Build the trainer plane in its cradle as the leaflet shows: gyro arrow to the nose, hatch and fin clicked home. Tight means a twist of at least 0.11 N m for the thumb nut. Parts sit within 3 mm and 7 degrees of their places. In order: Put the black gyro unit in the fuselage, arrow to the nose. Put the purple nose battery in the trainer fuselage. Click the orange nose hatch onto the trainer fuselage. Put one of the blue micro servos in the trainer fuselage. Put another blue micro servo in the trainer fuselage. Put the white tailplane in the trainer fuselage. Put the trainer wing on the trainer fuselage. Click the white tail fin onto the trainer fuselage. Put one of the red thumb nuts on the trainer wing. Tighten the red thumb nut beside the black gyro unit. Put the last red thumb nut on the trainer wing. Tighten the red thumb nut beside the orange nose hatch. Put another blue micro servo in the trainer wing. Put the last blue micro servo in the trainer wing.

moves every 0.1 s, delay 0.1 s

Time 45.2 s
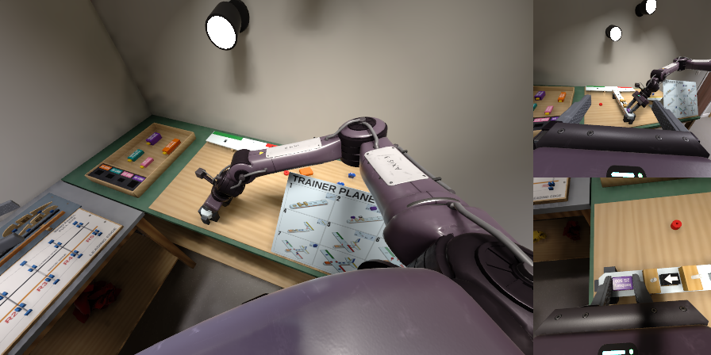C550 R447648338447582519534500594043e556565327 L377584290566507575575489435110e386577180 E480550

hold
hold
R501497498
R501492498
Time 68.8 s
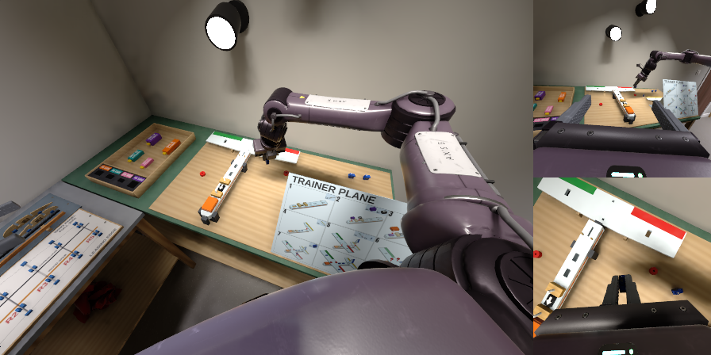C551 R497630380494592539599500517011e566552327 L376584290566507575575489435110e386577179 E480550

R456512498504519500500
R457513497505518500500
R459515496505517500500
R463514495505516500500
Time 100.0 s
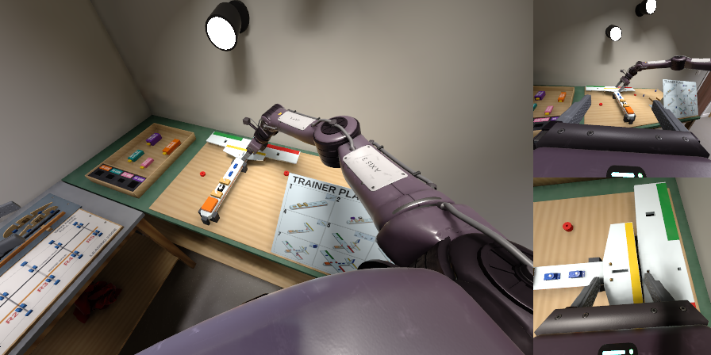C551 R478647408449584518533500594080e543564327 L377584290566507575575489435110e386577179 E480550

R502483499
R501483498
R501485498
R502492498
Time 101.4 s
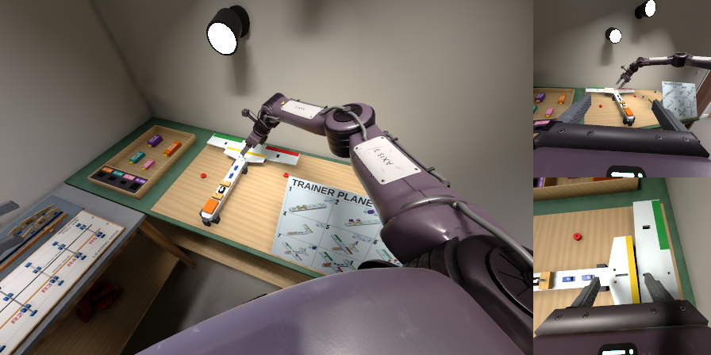C551 R478639407449584518533500594080e547558328 L377583290566507575575489435110e386577179 E480550

R502479499e495483499 L502479499e498479502
R501481498e494484499 L501481500e498480502
R501482498e494484499 L501481500e498480503
R501485498e493486499 L502485499e499479502
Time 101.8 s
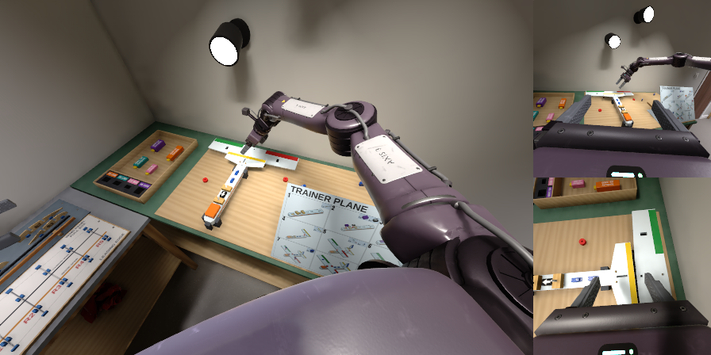C551 R478638408449584518533500594080e548556328 L377582290566507575575489435110e386576179 E480550

Re493493499 L502492498e499485501
hold
R502500499
hold
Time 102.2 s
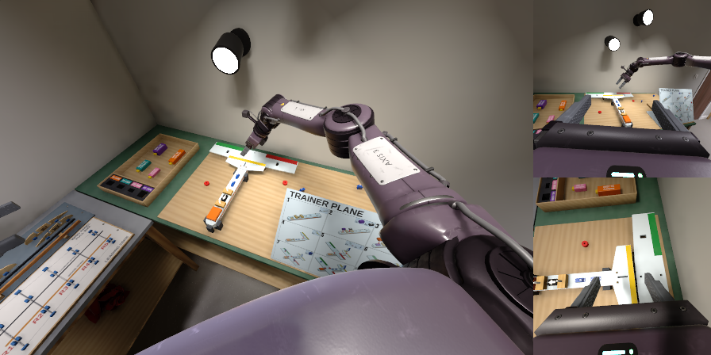C551 R478640407449584518533500594080e547559328 L377584290566507575575489435110e386577179 E480550

hold
hold
B505505503
L502499499 B513513509
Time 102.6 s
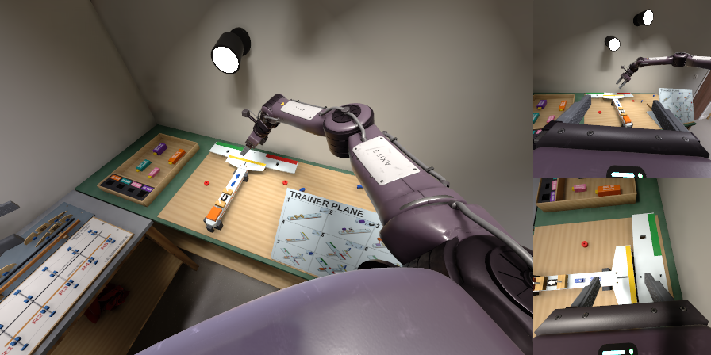C551 R478640408449584518533500594080e546558328 L377584290566507575575489435110e386577179 E480550

B523523517
B532532523
B538538526
B541541528
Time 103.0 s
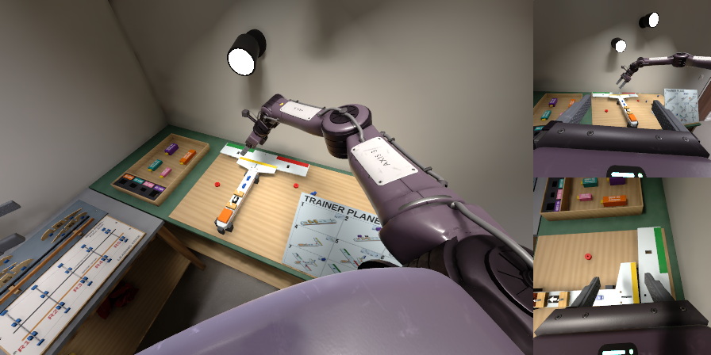C550 R477640408449584518533500594080e540559330 L376584291566507575575490435110e382577180 E480550

B541542529
B539539528
B533534524
B526526519
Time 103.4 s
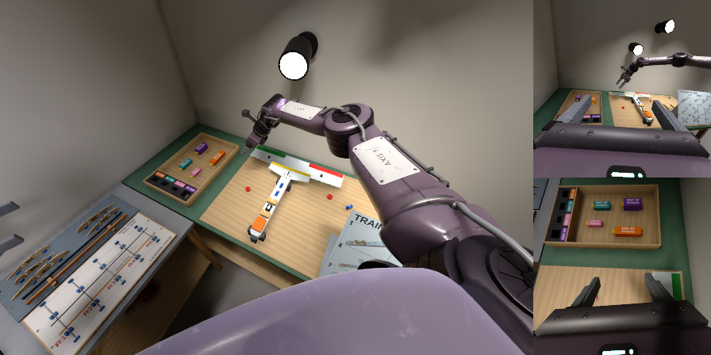C551 R478640407449584518533500594080e545558328 L377584290566507575575489435110e386577178 E480550

B518518513
B508508506
hold
hold
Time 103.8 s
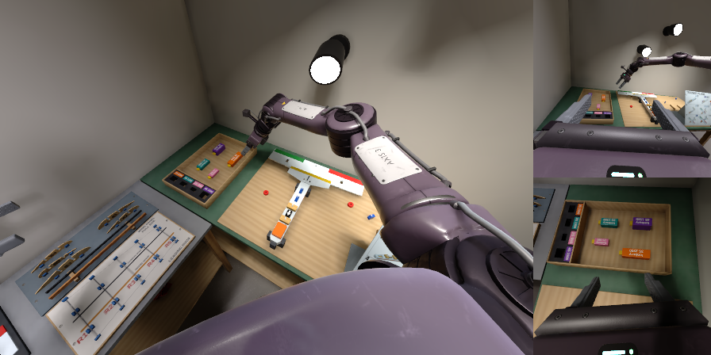C551 R480640407449584518533500594080e550558327 L378584289566507575575489435110e389577178 E480550

hold
hold
hold
hold
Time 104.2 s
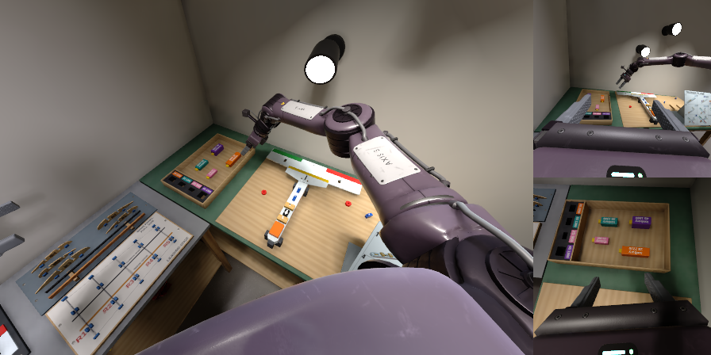C551 R478640408449584518533500594080e546559328 L376584290566507575575490435110e385577179 E480550

hold
hold
hold
E499500
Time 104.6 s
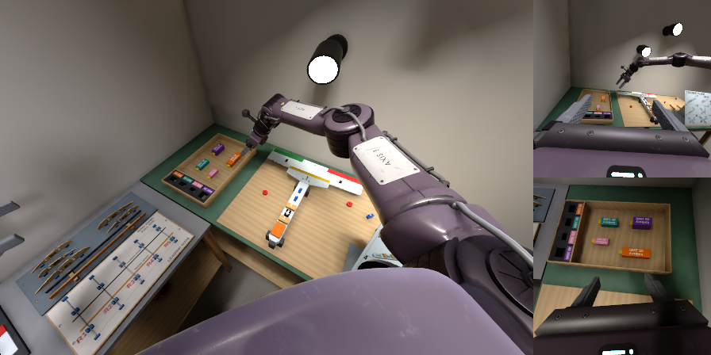C551 R478640408449584518533500594080e547558328 L377584290566507575575489435110e387577179 E480550

E486502
E458506
E425510
R502499498 E402513
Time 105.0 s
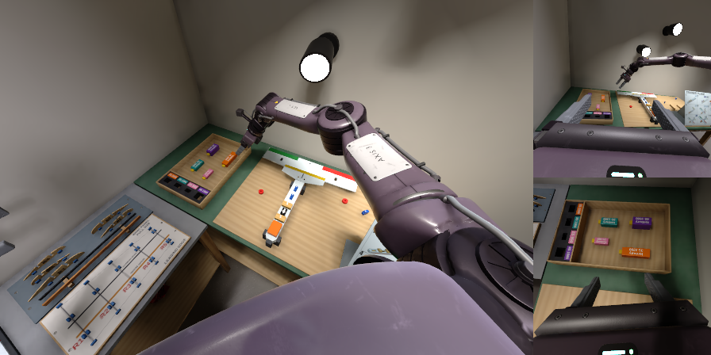C551 R467640406448584515528500596080e541558330 L373584282561507579579489440110e390577172 E476551

E397514
E412512
E444508
hold
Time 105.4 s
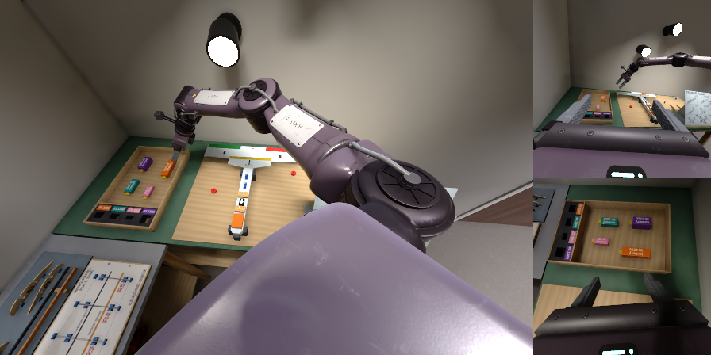C554 R394638374447584491483500599080e493557338 L363583222520507598598489480110e426576130 E450554

hold
hold
hold
hold
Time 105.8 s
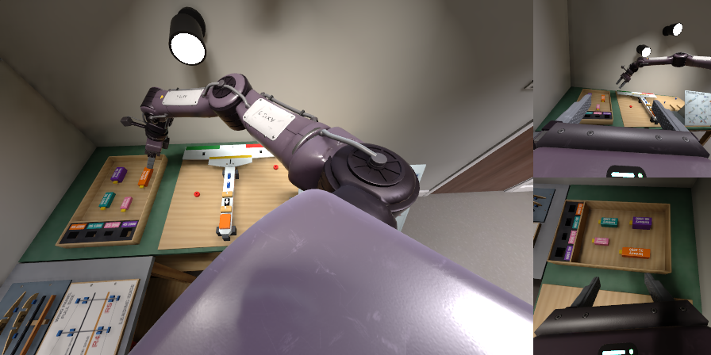C555 R385638367447584488477500597080e487557338 L364582214514507599598489486110e433576126 E447555

hold
R513501504500500500530
R525503510
R537505516
R545507519
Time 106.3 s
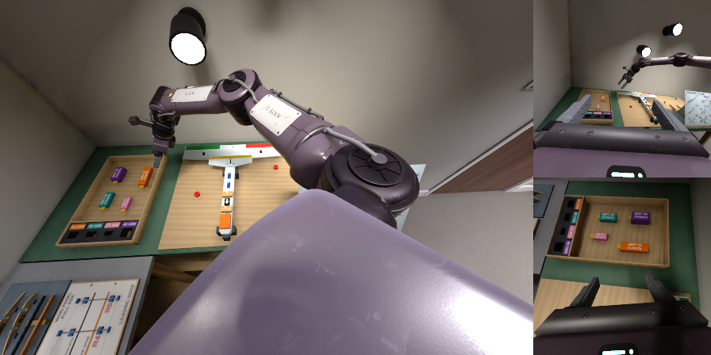C555 R394640371448584488477500597098e496556344 L364582214514507599598489486110e433576126 E447555

R549508521500500499500
R549508520500500498500
R548508519501500497500
R548507520501500497500
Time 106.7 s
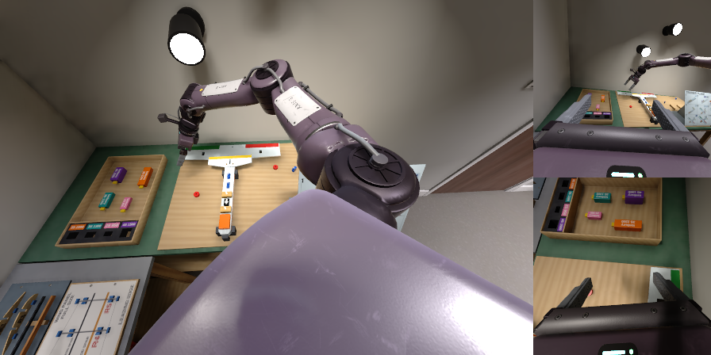C555 R415644380450586489477500597110e511555350 L364582213514507599598489486110e432575125 E447555

R548505521500500497500
R548504521500501497500
R548503521500501497500
R548501521500501498500
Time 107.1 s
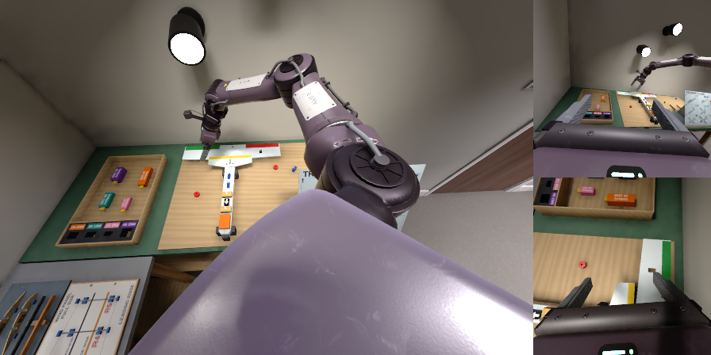C555 R436646390453588490478500598110e524553353 L364582213514507599598489486110e432575125 E447555

R548501521501501498500
R548500521501502497500
R547500521500503497500
R547500521500503498500
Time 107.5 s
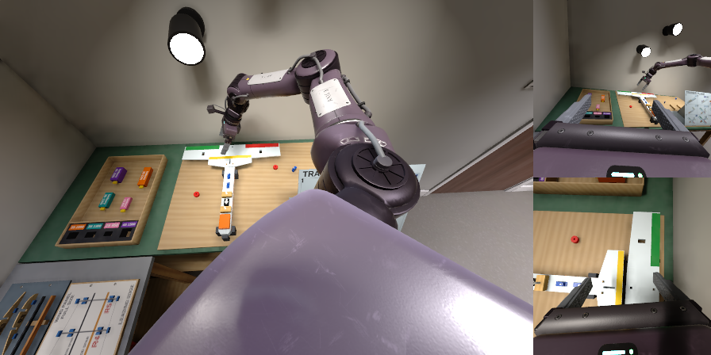C555 R456646399456590492481500598110e535552354 L364582213514507599598489486110e432575125 E447555

R548501522500503498500
R548504522500504498500
R545510521501504498500
R542518519501504498500
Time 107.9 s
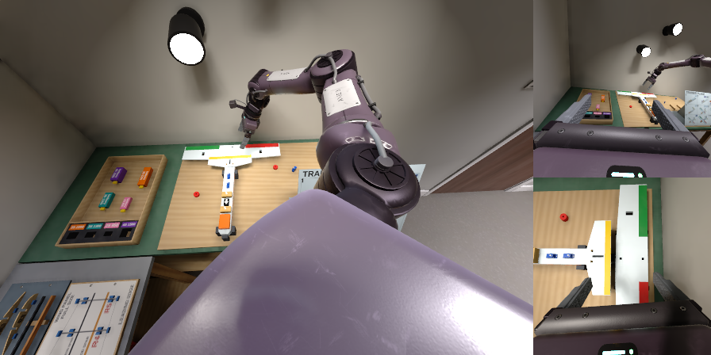C555 R476649409458591494487500599110e543552353 L364582213514507599598489486110e432575125 E447555

R532530515500504498500
R522539510500505498500
R511536505500504498500
R505527502501503499500
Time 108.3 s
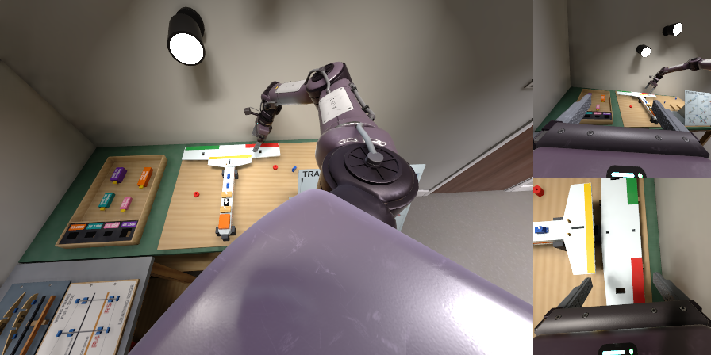C555 R487663414461592497493501600110e540560352 L364582214514507599598489486110e432575125 E447555

R501514500
R501504499
R501499499500500500500
hold
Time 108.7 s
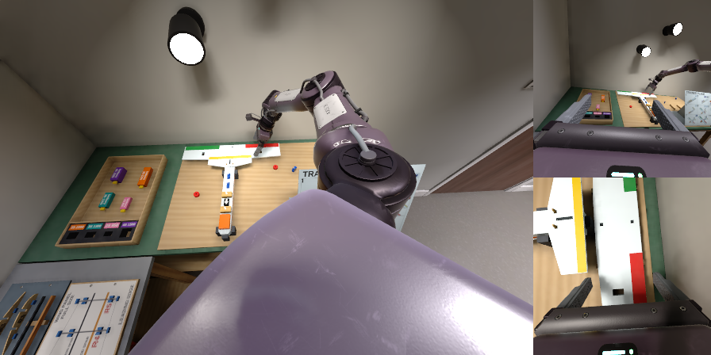C555 R487668415461592498494500600110e538562352 L364582213514507599599489486110e432575125 E447555

hold
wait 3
R500499499
R499499498
R499499498
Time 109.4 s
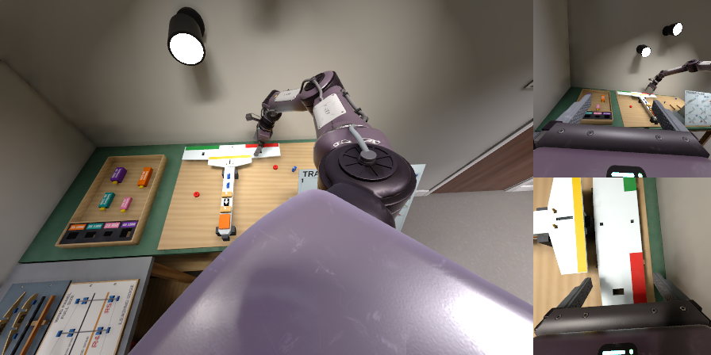C555 R487667415461592498494500600110e538562352 L364582213514507599598489486110e432575125 E447555

hold
hold
R499506499
R498513498
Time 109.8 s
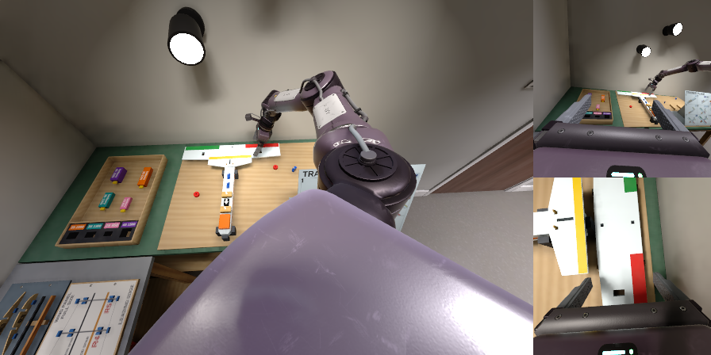C555 R486668414461592498494500600110e537563352 L364582214514507599598489486110e432575125 E447555

R498517497
R499518498
R500515499
R501509499
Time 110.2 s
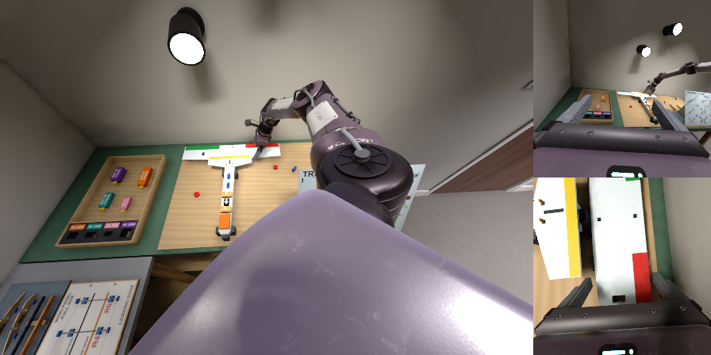C555 R486676414461592497494500600110e533569351 L364582213514507599598489486110e432575125 E447555

R501504499
hold
hold
hold
R501499499500501500475
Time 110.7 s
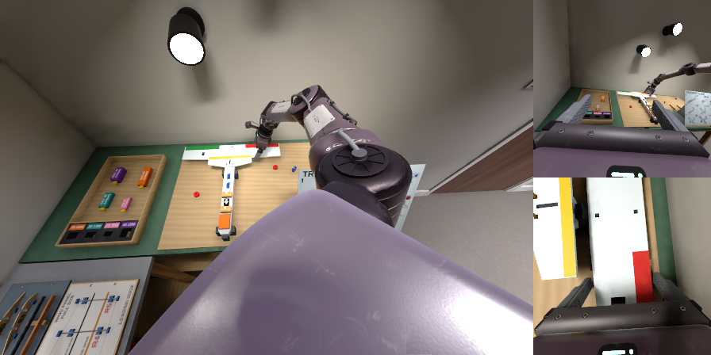C555 R486678414461592498494500600110e533570351 L364582213514507599598489486110e432575125 E447555

hold
hold
hold
hold
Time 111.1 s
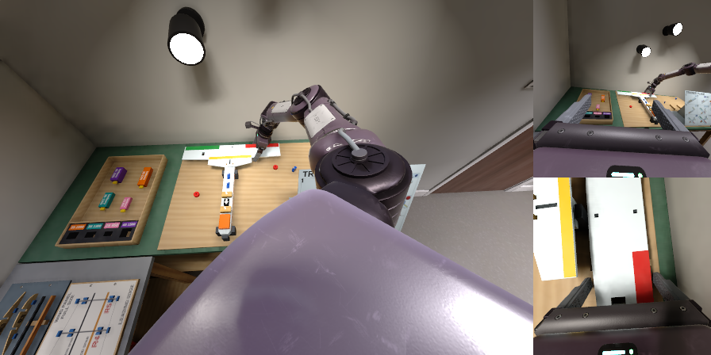C555 R486678414461592498495500600109e533570351 L364582213514507599598489486110e432575125 E447555

hold
hold
hold
R501494499
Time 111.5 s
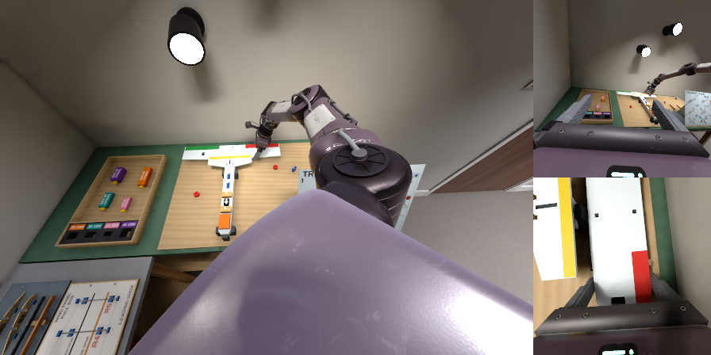C555 R486678414461592498495500600094e533570351 L364582213514507599598489486110e432575125 E447555

R501486499
R500477499
R500472499
R501470498
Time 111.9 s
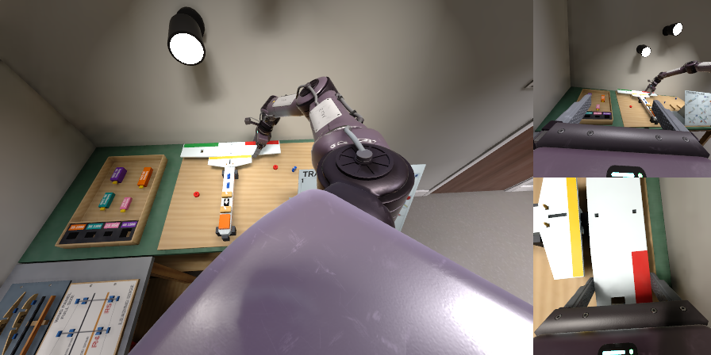C555 R485669414461592498495500600094e538563352 L364582213514507599598489486110e432575125 E447555

R501470495
R502470485
R503471469500499500500
R503476456
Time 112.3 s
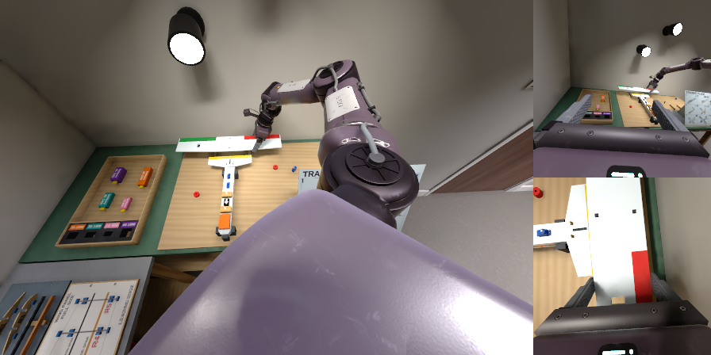C555 R486656407462592498495500600094e550554351 L364582213514507599598489486110e432575125 E447555

R504484449
R504491446
R503495445
R502498446
